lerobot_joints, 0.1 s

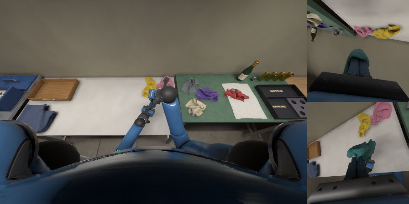R joints -31 9 137 0 -110 -142, 452 4 409, 50 29 -82, -3 -94 -35, 7. L joints -26 -11 92 -1 -6 6, 518 0 194, 86 -42 -27, 42 90 -9, 6. Torso joints 841. Base. Head 0 60. Camera 97 0 950, 50 0 -87, 0 -100 0
{"right_j1.pos": -30.7, "right_j2.pos": 8.5, "right_j3.pos": 136.7, "right_j4.pos": -0.2, "right_j5.pos": -109.9, "right_j6.pos": -142.3, "right_grip.pos": 8, "left_j1.pos": -26.2, "left_j2.pos": -11.4, "left_j3.pos": 92.1, "left_j4.pos": -0.8, "left_j5.pos": -6.2, "left_j6.pos": 6.1, "left_grip.pos": 7, "t1.pos": 841.1, "forward.pos": 0.0, "left.pos": 0.0, "turn_left.pos": 0.0, "pan.pos": 0.0, "tilt.pos": 60.1}

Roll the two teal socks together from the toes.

{"right_j1.pos": -30.6, "right_j2.pos": 8.6, "right_j3.pos": 136.3, "right_j4.pos": -0.2, "right_j5.pos": -109.9, "right_j6.pos": -141.8, "right_grip.pos": 8, "left_j1.pos": -26.2, "left_j2.pos": -11.3, "left_j3.pos": 91.9, "left_j4.pos": -0.4, "left_j5.pos": -6.1, "left_j6.pos": -3.7, "left_grip.pos": 0, "t1.pos": 841.2, "forward.pos": -0.1, "left.pos": -0.1, "turn_left.pos": 0.0, "pan.pos": 0.0, "tilt.pos": 60.0}
